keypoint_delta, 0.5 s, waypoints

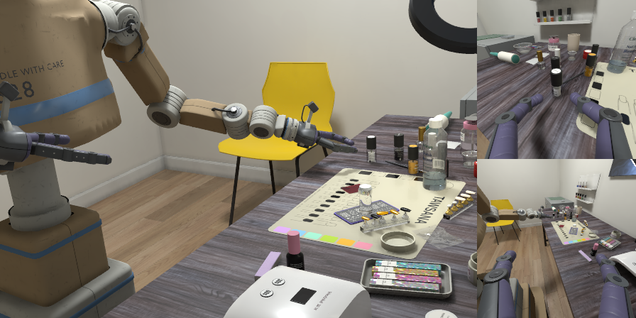R -275 236 844, 71 34 61, 64 4 -77, 126, tips 0 -74 146, 0 74 147. L 251 445 1389, 94 35 -5, -5 1 -100, 43, tips 0 30 146, 0 -29 147. Camera 496, -3 31 95, 100 9 0

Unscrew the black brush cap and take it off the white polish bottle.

R500500500 L548527497t500501500i500499500
